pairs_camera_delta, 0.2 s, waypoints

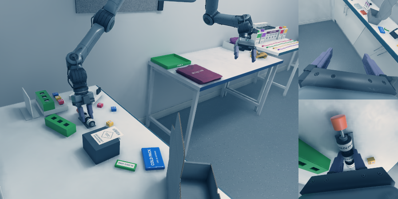R -304 90 1138, 13 96 24, 77 -25 58, 32. L 557 -241 1353, -14 92 -37, -98 -17 -6, 94. Base. Camera 1613, 8 -87 -49

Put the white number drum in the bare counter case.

R: position x=+0 y=-24 z=-7 rotation rx=+0.1 ry=+2.9 rz=+2.0 grip=-32 | base forward=+0 left=+0 turn_left=+0.0
